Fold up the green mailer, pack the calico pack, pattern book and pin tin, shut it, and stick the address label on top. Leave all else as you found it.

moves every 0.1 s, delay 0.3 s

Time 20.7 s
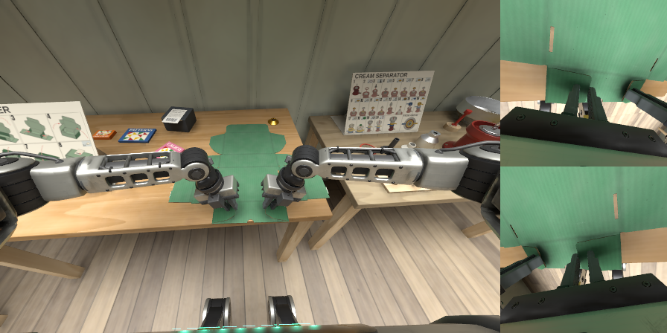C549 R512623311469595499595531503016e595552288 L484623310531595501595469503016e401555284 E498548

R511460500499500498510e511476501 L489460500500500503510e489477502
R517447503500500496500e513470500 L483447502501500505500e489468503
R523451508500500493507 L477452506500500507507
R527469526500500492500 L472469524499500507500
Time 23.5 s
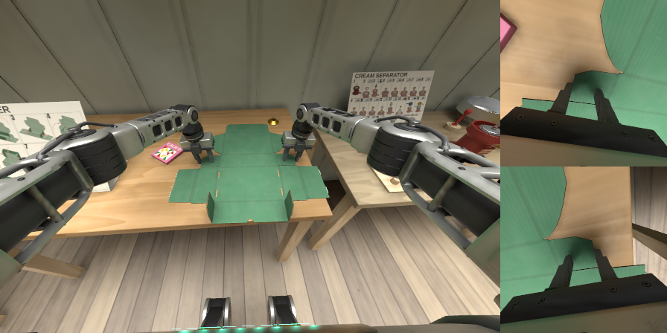C549 R540626367491600500600509503042e565550301 L453626364510600500599490504042e429551297 E498548

R479477499500499503500 L522477500
R473476499500499504500 L528476500500501496489
R465480498500499506489 L536479501500501494500
R460488498499499508478e489493503 L542488501500501492485
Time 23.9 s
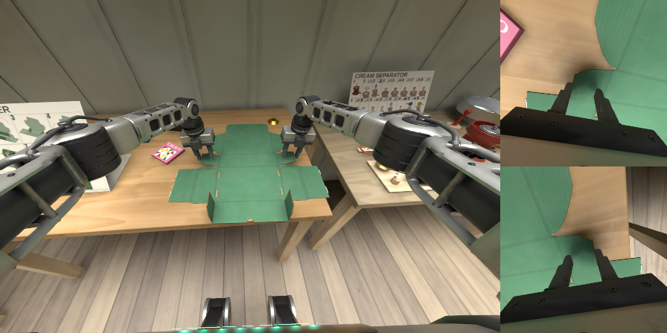C549 R538619367492600500600508502042e567547302 L454619365508600500600492504042e427548298 E498548

R458502498499499511500e487503502 L542502501500501489500
R462514498499500512497e487512501 L538515501499500488497
R470524499499500510500 L530525500499500490500
R479531499499500507500 L521531500500500492500
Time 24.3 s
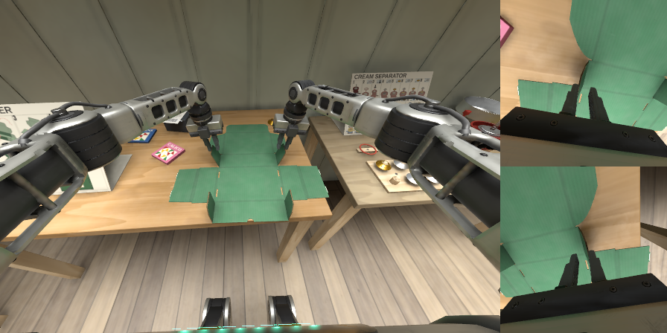C549 R526608368487599501599513503019e565542304 L466608366513599501599487503019e430544301 E498548

R484526500500500506500 L515525501501500494500
R491522499500500504500 L508522500500500496500
R496520500500500502500 L504520500500500498500
R499517500 L501517500
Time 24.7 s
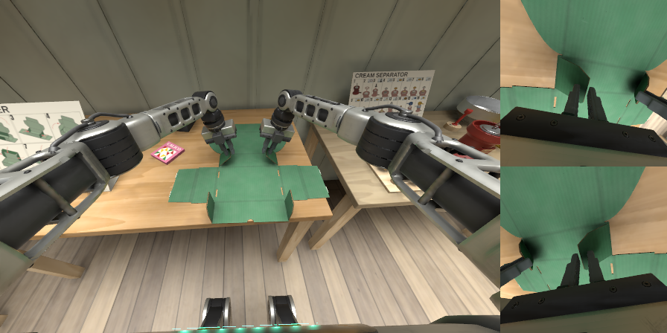C549 R513616366473596499596527503016e558547302 L479616365527596500596472503016e437549299 E498548

R499509500 L501509500
R500503500 L500504501
R504484500499500499500 L496485501500500501500
R510463500499500498508 L490463500500500502509e464482505
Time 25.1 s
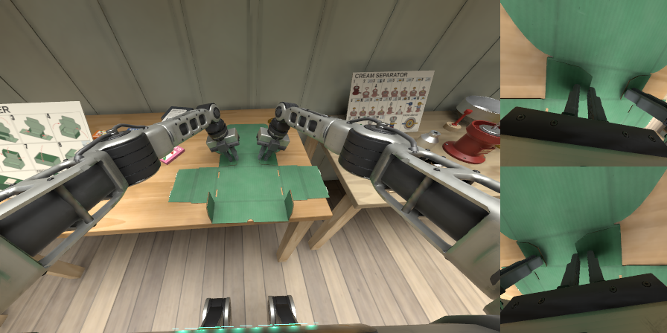C549 R510623366469595499595531503016e552552302 L482623365531595501595469503015e444553299 E498548

R517450500500500496500 L483450499500500504500
R522452497500500494507 L478453495500500506507
R534468489500500493500e541478497 L468468487499500507500
R544485480500500494506 L457484478499500506506
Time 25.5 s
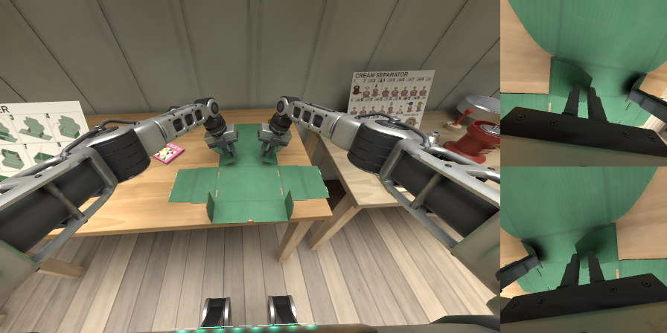C549 R512616366471596499596529503024e558548302 L480616365529596501596471503024e437549299 E498548

R549497474500500495500 L452496471500500505500e445493483
R550504472500500495503 L452504469500500505503
R549512471499500496500 L453512468499500504500
R547519473499500497500 L455519469499500503500
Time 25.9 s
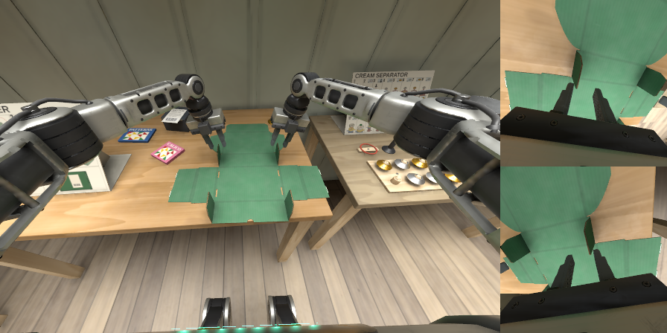C549 R527601362480598500598520503037e576539301 L466601360520598501598480503037e419542297 E498548

R544526475500500497500 L457526472499500503500
R540531476500500497500e526505479 L461531475499500503500
R533533480 L468533478
R525532485499500499500 L476532483500500501500
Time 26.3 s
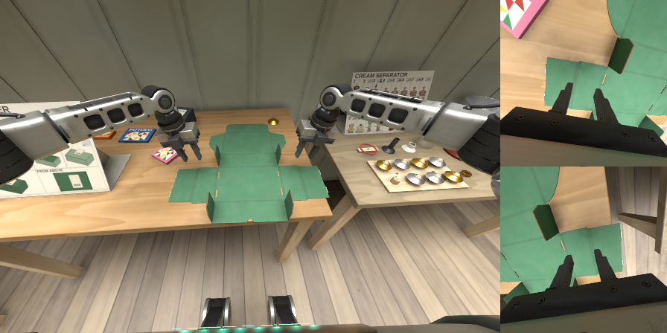C549 R548606350486599500599514503040e596540291 L446606346514599501599486503040e398542286 E498548

R514529492 L487529491500500501500
R505524498 L496524497
R500514500 L500515500
R499505500
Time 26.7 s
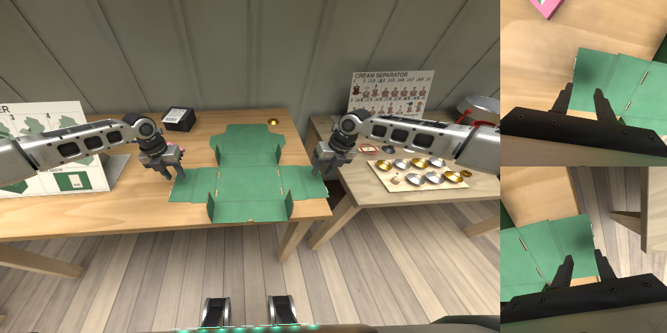C549 R562619341489599500599511503040e605543283 L431619337511599501599489503040e389546277 E498548

hold
hold
R495500500500500499508 L505501500500500500508
R490500500500500499516 L510501501500500501516e505498506
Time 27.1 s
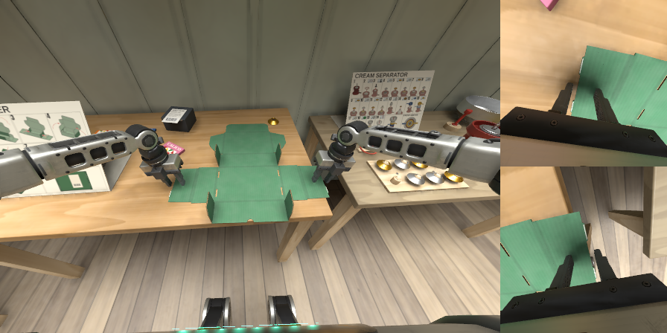C549 R564626340489599499599511503040e604546283 L430626336510599501599490503040e390549277 E498548

R488500500500500499500 L511501501
R489500500 L511501501
R493499500500500499500 L509501500500501500500
hold
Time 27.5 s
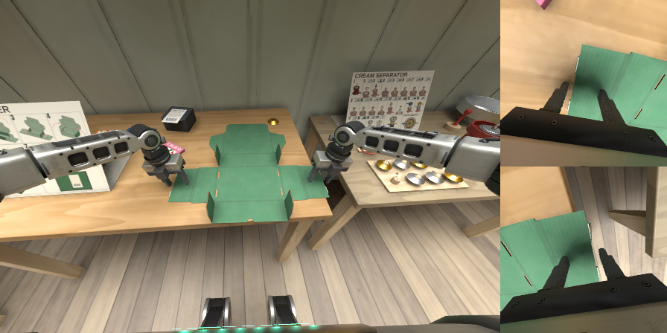C549 R561626340490599499599510503056e603546284 L432626336509600500600491504057e391548278 E498548

R497496500 L504497500
R497492500 L504493500500500498500
R496488500 L505488500
R495487500 L506486500
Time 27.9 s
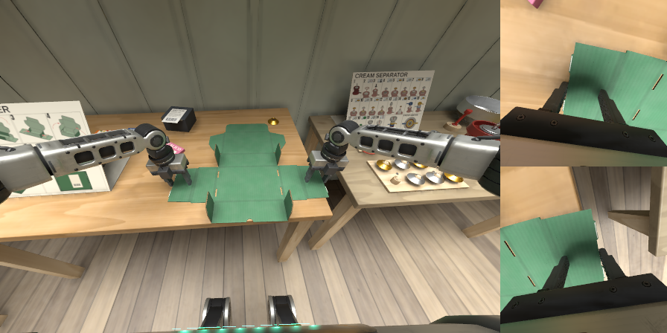C549 R559626340492600500600508502057e602546285 L434626336507600500600493503057e392548279 E498548

R492486500 L508485501
R489485500 L511484501
R484483499 L516482501
R482483499500499502505 L518482501500501498504
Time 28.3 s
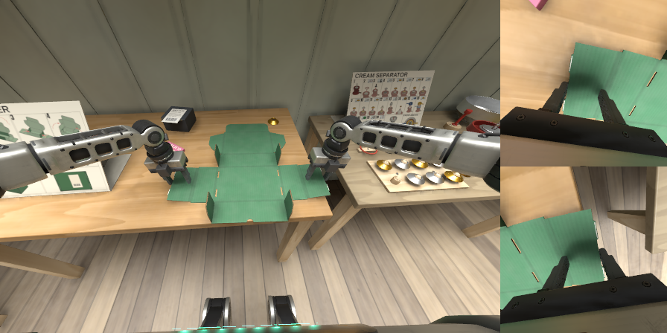C549 R559622340492600500600508502057e603545284 L435622336508600500600492503057e391547279 E498548

R493491500500499503500 L508490501500501497500
R507503500500499504511e506498495 L493502500500500497507
R516514500 L484514500500499498500
R512522500 L488522500
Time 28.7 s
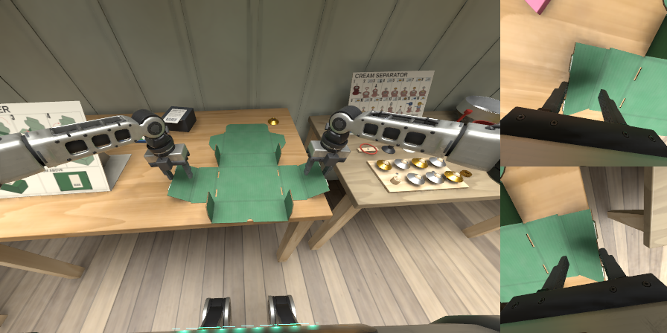C549 R555614340493600500600507502059e602542286 L438615337507600500600493503063e392544281 E498548

R506525500500500501500 L494524500500500499500
R499520501500500502500 L501520500500500498500
R493511500 L508511500
R489503499 L511503501e505499505
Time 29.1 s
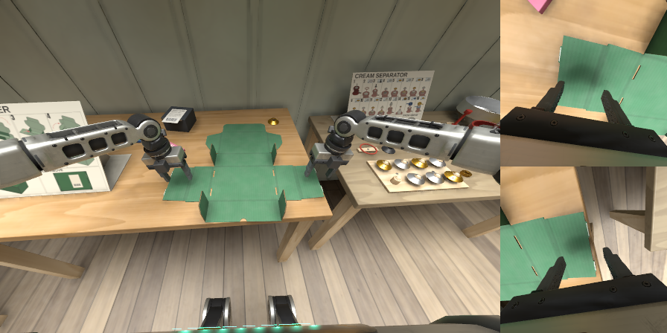C549 R559620340490599500599510503070e604544284 L435620336510599500599490503070e391546278 E498548

R491497500 L511498500
R495492500500500500490 L507493499500501499490
R497486500 L504487500
R497483500500500500486 L503483500500500500484
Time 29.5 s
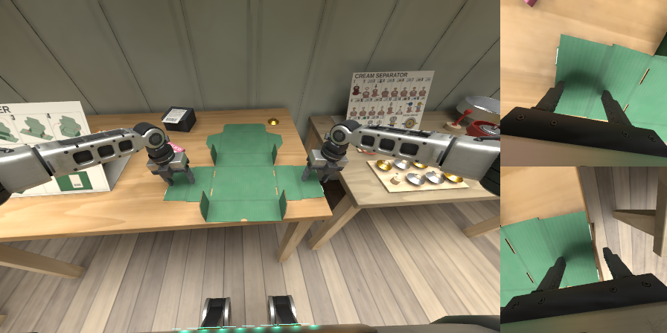C549 R557625340488599500599512503070e602547285 L436625337511599500599489504070e392548279 E498548

R495484500 L504483501
R494486500500500500486 L506485501500500500486
R491489500 L509489500
R488492500500500499492 L511493500500500500492
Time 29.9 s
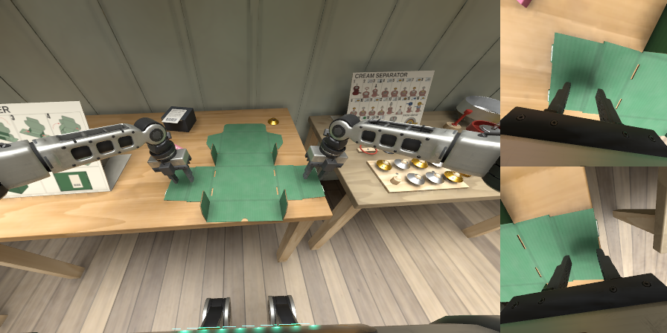C549 R555620340488599500599512503046e602545285 L439620336512599500599488503046e392546280 E498548

R488498500500500496500 L512498501500500504500
R489502500500500493489 L512502501500500507489
R493503499500500492500 L507503500500500508500
R499501500500500493500 L501501500500500507500
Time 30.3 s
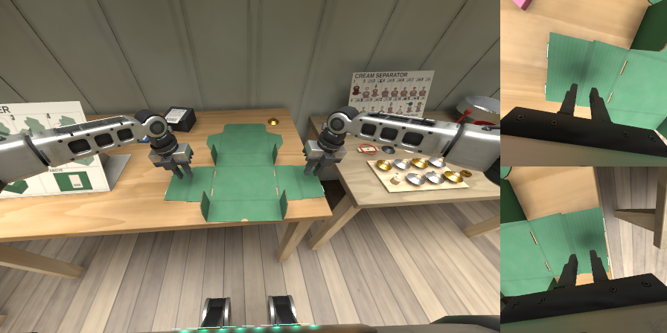C549 R551615340488599500599512503024e602543286 L443615337512599500599488503024e393545281 E498548

R501500500500500496500 L499499500500500504500
hold
hold
R500499500500500500495 L500500500500500500495
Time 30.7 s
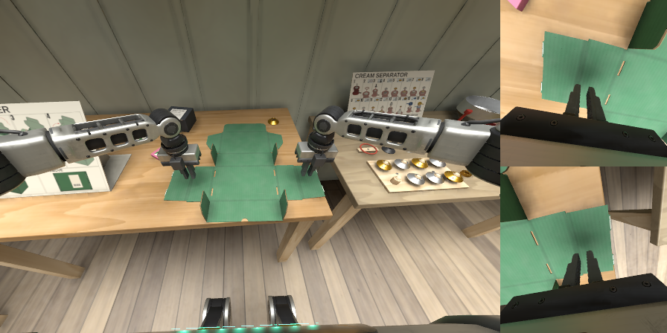C549 R548616340499600500600501503013e597543290 L446616337501600500600499503013e397545285 E498548

hold
R500500500
hold
R500500500500500500494 L500500500500500500494
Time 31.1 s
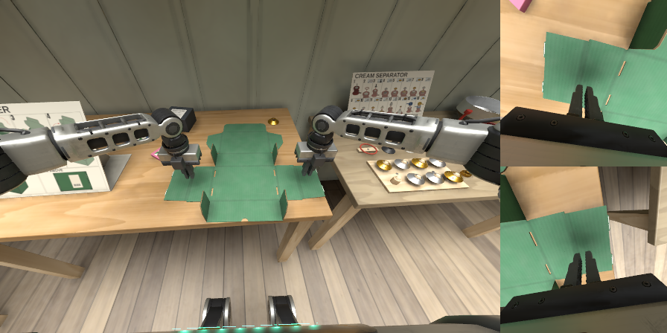C549 R548615340500600500600500503006e597543290 L445615337500600500600500503006e398544285 E498548

R500500500
Re500496501
hold
hold
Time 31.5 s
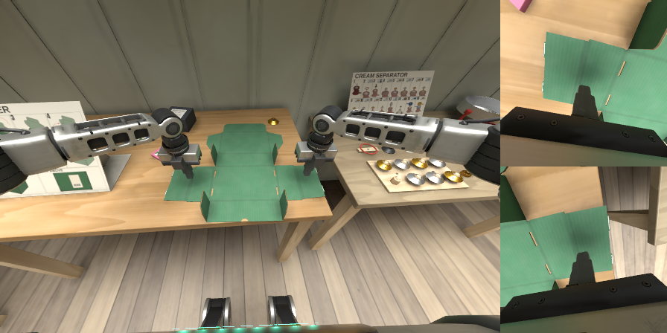C549 R548615340500600500600500503000e597543290 L445615337500600500600500503000e398544285 E498548

L500500500
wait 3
L500501499
R500501499
hold
hold
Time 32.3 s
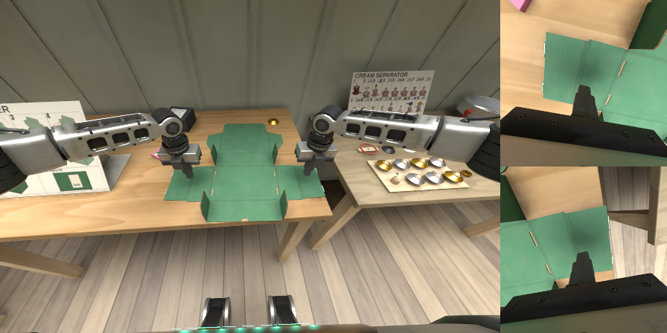C549 R548615340500600500600500503000e597541290 L445615337500600500600500503000e398544285 E498548

L501500500
hold
R496500500500501500540 L496500501500500500540
R488500500 L488500504500501500500
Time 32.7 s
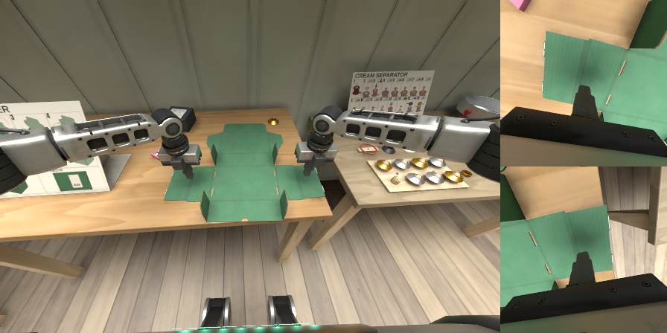C549 R548615340500600500600500503000e597541290 L445615337500600500600500503000e397545285 E498548

R493497501500501502540 L481498505500501498540
R510493501500501505519 L476494502500501494517e484493488
R523494501500500508524 L474493500500500492521
R525499500500500508500 L475497499500500493500
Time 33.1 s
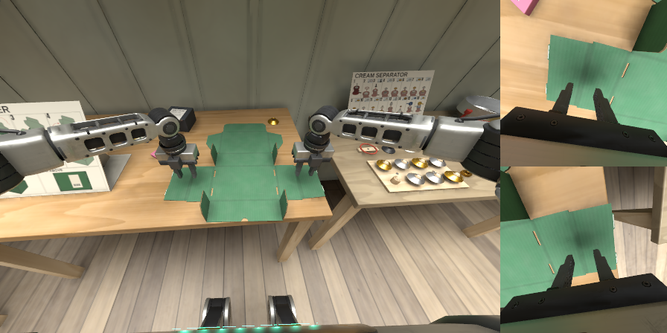C549 R545615340500600500600500502046e595542291 L442615338500600500600500502049e397544284 E498548

R519509500500500506500 L481509499500500495500
R510521500 L490521500500500497500
R503526500 L498527500
R498525500 L502525500
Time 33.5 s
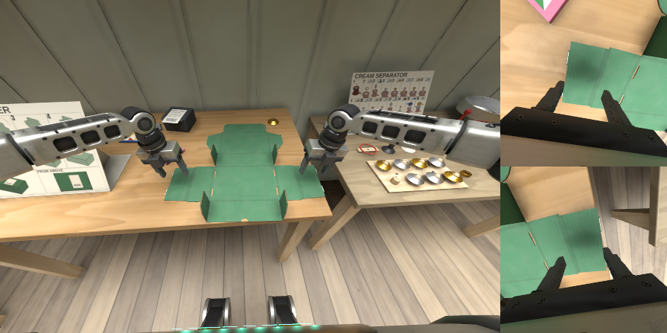C549 R554614340489599500599511502070e602542286 L432614338511599500599489502070e390543278 E498548

R495517500500500500500 L505517500
R490507500 L510508500
R490499500 L510499501
R492494500 L508494500
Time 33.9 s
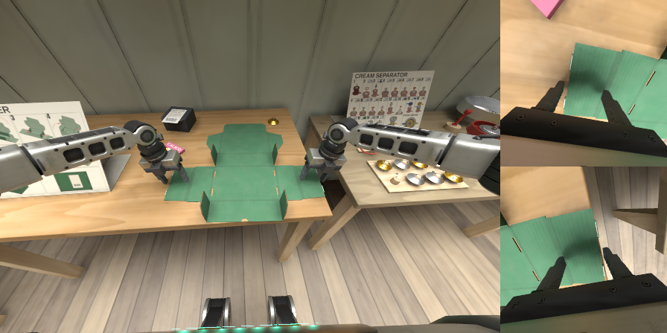C549 R555625340488599500599512502070e602546285 L431625338512599500599488502070e390547277 E498548

R492488500500500501488 L509488500500500499488
R491484500 L510483500
R487483499500499503475 L514482501501501497483
R484484499 L516484501
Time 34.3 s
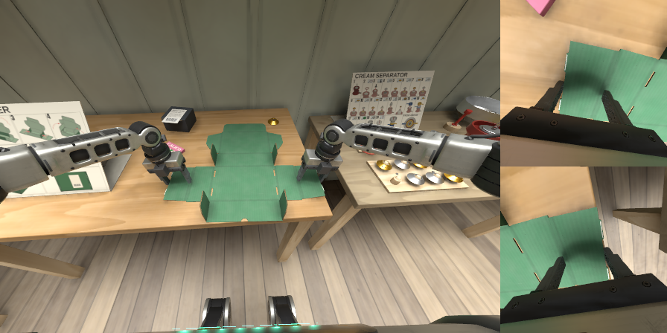C549 R553624340489599500599511501072e600547286 L432624338510599500599490503070e391548278 E498548

R478489499500499504481e496495505 L523488501500501496482
R486493500 L516492500
R487495499500500499492 L516494500500500500491
R486500499500500495500 L516499500500501504500
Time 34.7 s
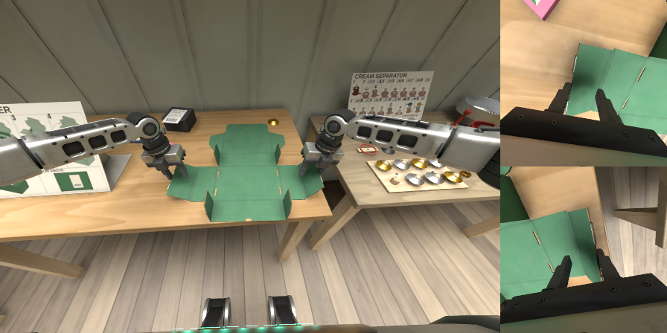C549 R550617340489599500599511502034e601544286 L435617338510599500599490502034e391545279 E498548

R488503500500499493488 L513503500500501506488e512496512
R492501500500500493500 L509502500500500506500
R496500500500500495493 L503501500500500505494
hold
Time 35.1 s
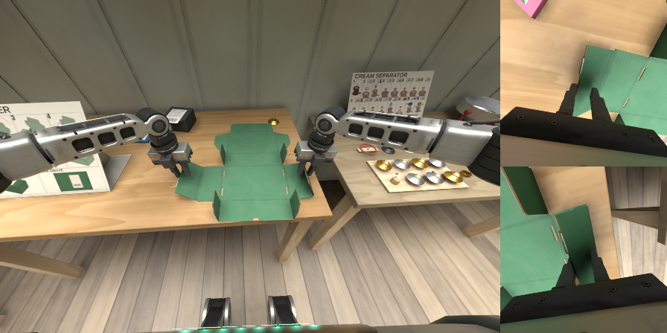C549 R546616340495600500600505501019e598543289 L440615338505600500600495502015e394545282 E498548

hold
hold
hold
hold
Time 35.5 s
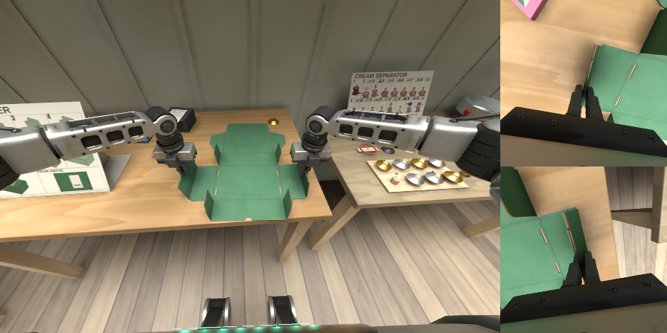C549 R545616340501600500600499502008e594542292 L441615338500600501600500502008e396543285 E498548

hold
hold
hold
hold
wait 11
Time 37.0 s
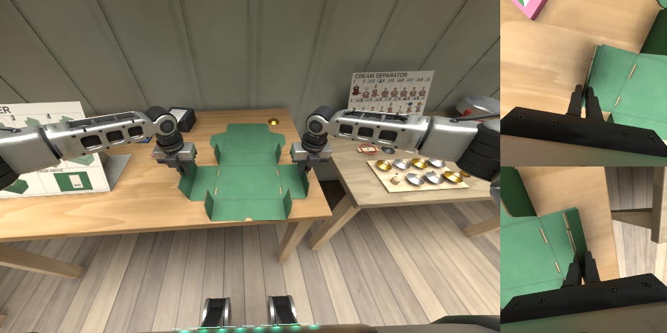C549 R545616340501600500600499502008e594542292 L441615338500600501600500502008e396543284 E498548

hold
hold
hold
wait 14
R498500500500500501495
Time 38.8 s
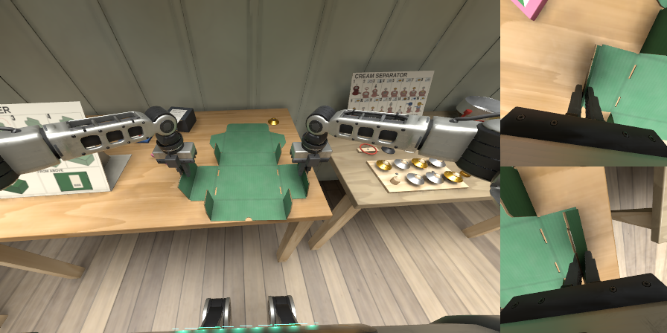C549 R545616340501600500600499502008e594542292 L441615338500600501600500502008e396543284 E498548

hold
L500502500500500500495
L500501500500500500493
hold
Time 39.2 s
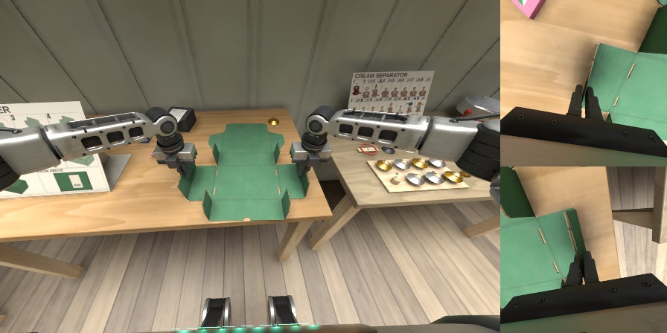C549 R544616340501600500600499502002e594542292 L442615338500600500600500502007e396543284 E498548

hold
hold
hold
R499492501 L502492502
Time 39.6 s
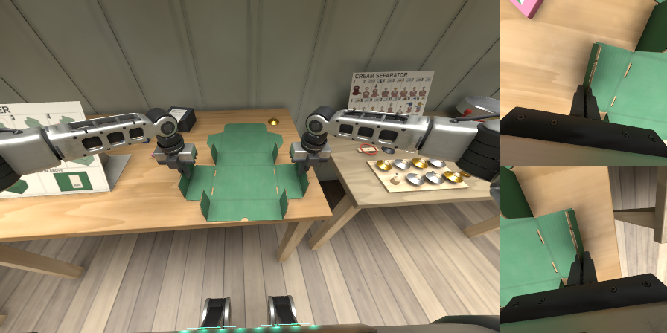C549 R544616340500600500600500502002e594542292 L442616338501600500600499502002e396544284 E498548

R496483502 L505484503
R492477502 L509477503500500501500
R488475501 L512475502500500501500
R482475500500500499500 L518475501500500501500
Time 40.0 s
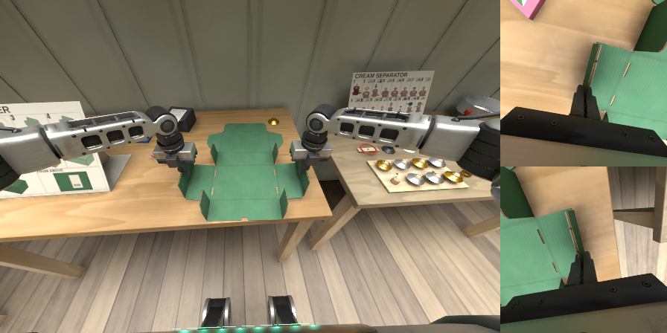C549 R544613340500600500600500502002e594542292 L442614338500600500600500502002e396543284 E498548

R478476500500500497500 L522476500500500502500
R474479500500499497500e480486513 L526479500500500503500
R472482500500500497500e477488513 L528483501500500503500
R471487499500500498500 L529487501500500502500
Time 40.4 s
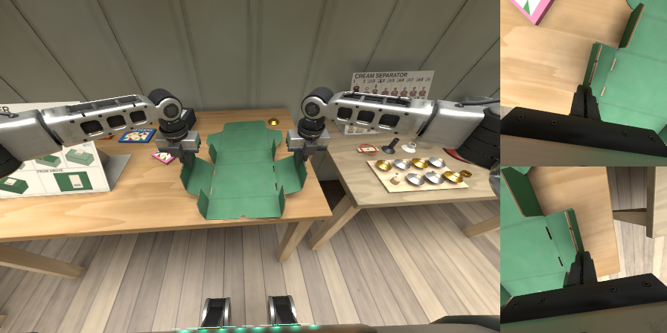C549 R539603341503600500600497501002e592538294 L447603339497600500600503502002e399539287 E498548

R474491499500500499535 L526491500500500501535
R487495499500499501500 L513495500500500499500
R501495500500498504535 L499495500501500496532
R509486502500494507500 L491486497503500492500
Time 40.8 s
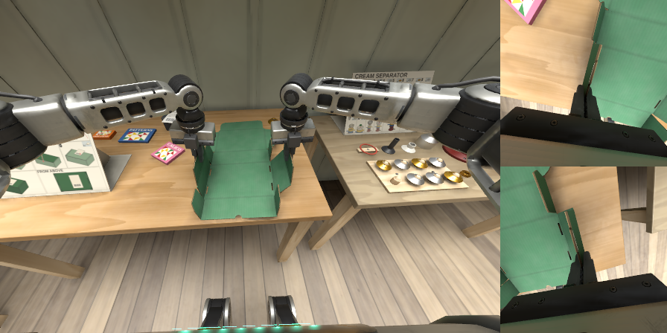C549 R528596340509600500600491501003e583534299 L458597339491600500600509502005e407536293 E498548

R510476504500488508509 L491476492505500489500
R508476508500480507500 L501476485508500490500e473491483
R504484513500474505510 L516484478510500492484
R499497520500467502500 L534498470513499495500
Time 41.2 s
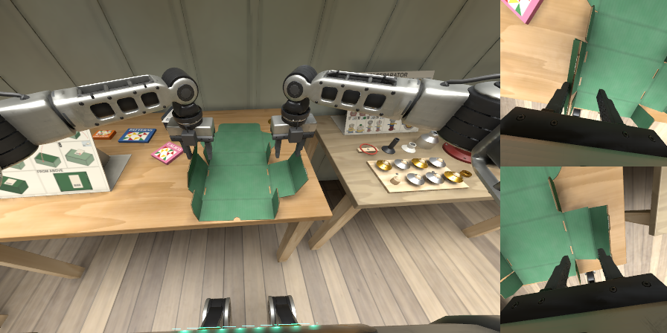C549 R528591341502600500600498508061e584533299 L458592338499600503600501502052e405535291 E498548

R493506525501462499510 L548509463515498497485
R492511527501460498500e471501512 L554513459515498498500
R492512527501459498508 L555513459516498498488
R493513526502461498500 L555515461515498498500
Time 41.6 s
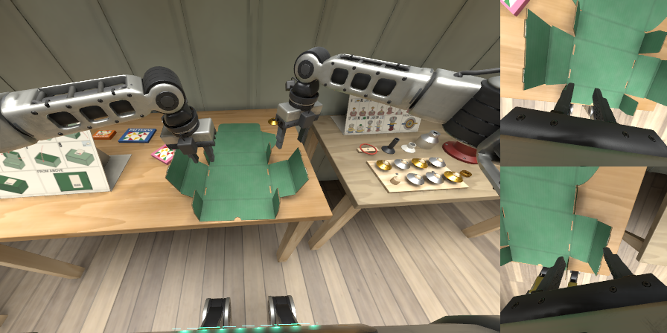C549 R529586348496600499587504549081e585531298 L468587327509597521599490502024e397534286 E498548

R494516524502464498500 L555518464514499499497
R495519520501470499500 L554523470513499500500e569522518
R496522516501476500500 L552527476511499501495e571522510
R497524514501480500500 L550530480509499502500e569525500
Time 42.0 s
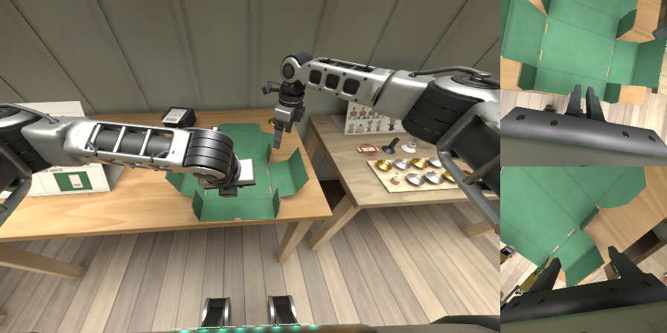C549 R525592359499600499545501589089e572533303 L492593310511590543599487502005e412540294 E498548

R497525513501482500500 L547531483508499502500e565524492
R498527510501486500500 L537530488507499502500e549520489
R499530507501491500500 L525529495505500501500e532516489
R499530504501495499500 L512527501502500501500
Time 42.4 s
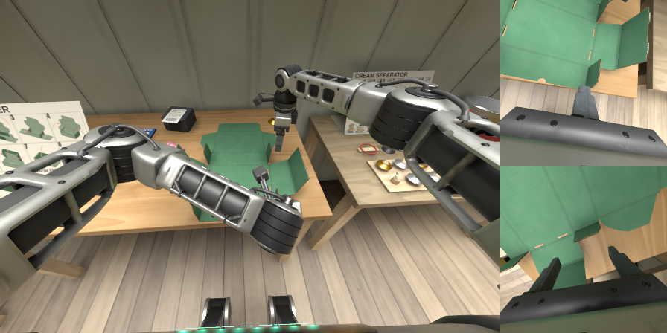C549 R524601366500600499510501599089e561537304 L515605299508582557599490502000e442550299 E498548

R499527501 L503523505
R500515500500500500500 L499513504
R500505500
L500501500
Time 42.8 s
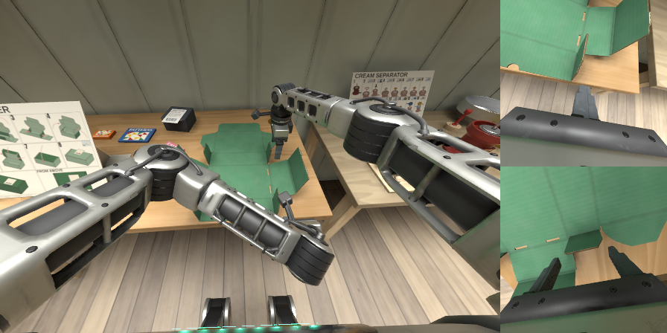C549 R523614369500600500498500600089e552543304 L524618298505578562600492502000e458558294 E498548

hold
hold
hold
R500499501
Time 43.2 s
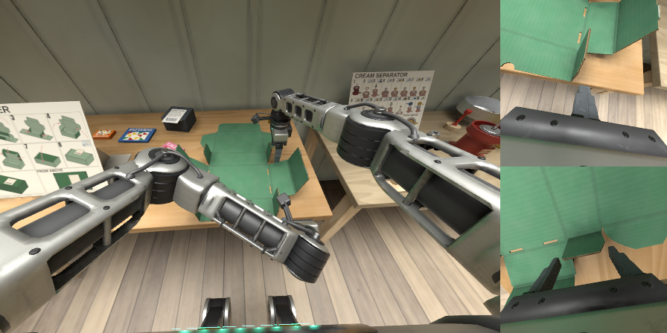C549 R523617369500600500498500600089e549546303 L524620299505578562600492502000e457559294 E498548

hold
hold
hold
R494500500 L494500502
R487500499500499500500 L489500503
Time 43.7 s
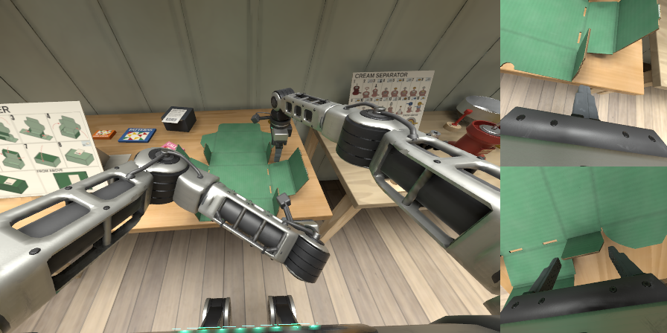C549 R523616369500600500498500600089e549546303 L524620299506579562600492502000e457559294 E498548

R484500499 L486500503500499500500
R486500499 L487500504
R492500496 L492500507
R498499491 L497499511e495494503
